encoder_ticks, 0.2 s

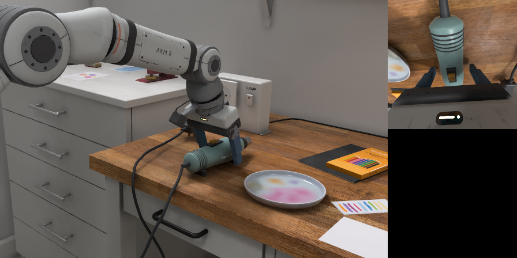R joints -90 60 45 -1 53 2, 55 815 28, 1 37 -93, -100 2 0, 84. Torso joints 306. Camera 596 67 366, -61 74 -30, 76 64 3
1019,2728,2562,2041,2653,2070,84,306

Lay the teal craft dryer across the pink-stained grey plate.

1020,2728,2563,2044,2654,2068,84,306
